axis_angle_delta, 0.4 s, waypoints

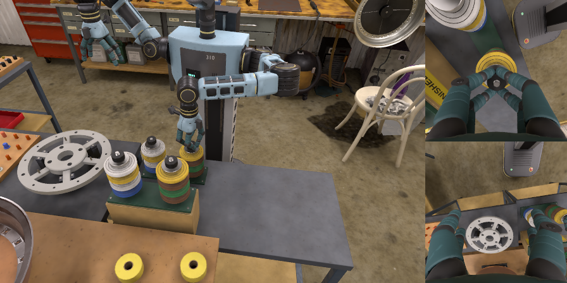R 329 -316 1167, 0 0 -100, 0 100 0, 112, tips 19 -66 131, 19 66 131, -19 66 131, -19 -66 131. L 453 65 953, 0 0 -100, -94 34 0, 1, tips 20 7 130, 19 -10 131, -19 -7 129, -19 9 130. Base. Camera 1119 346 1610, -71 -21 -67, -29 96 1

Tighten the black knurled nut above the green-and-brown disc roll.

right position: 0.0 0.0 0.0; rotation: -1.00 0.07 0.04 0.1
left position: 0.1 0.1 -0.2; rotation: 0.01 0.00 -1.00 34.1; gripper: 2.3; thumb: -0.1 1.4 0.2; index: 0.0 -1.1 0.1; middle: 0.0 -1.4 0.2; ring: 0.0 1.2 0.1
base: 0.0 0.0 0.0
